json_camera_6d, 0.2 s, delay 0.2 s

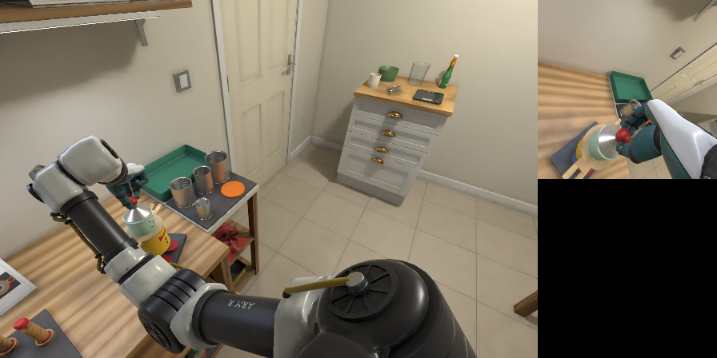R -368 54 634, -1 77 63, -28 -61 74, 21, tips 16 28 126, 21 65 127, 3 63 126, -10 40 66, -21 39 60. Base. Head -51 39. Camera 1510, 1 -77 -64
{"arm": {"position": [-0.368, 0.054, 0.634], "rotation": [-0.961, 0.168, -0.220, -0.276, -0.612, 0.741], "gripper": 0.021, "thumb": [0.016, 0.028, 0.126], "index": [0.021, 0.065, 0.127], "middle": [0.003, 0.063, 0.126], "ring": [-0.010, 0.040, 0.066], "little": [-0.021, 0.039, 0.060]}, "base": [0.000, 0.000, 0.000], "head": [-0.890, 0.682]}

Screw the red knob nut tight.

{"arm": {"position": [-0.367, 0.057, 0.636], "rotation": [-0.983, 0.108, -0.149, -0.183, -0.624, 0.759], "gripper": 0.006, "thumb": [0.016, 0.048, 0.121], "index": [0.021, 0.057, 0.124], "middle": [0.005, 0.051, 0.121], "ring": [-0.010, 0.040, 0.066], "little": [-0.022, 0.039, 0.060]}, "base": [0.000, 0.000, 0.000], "head": [-0.889, 0.682]}
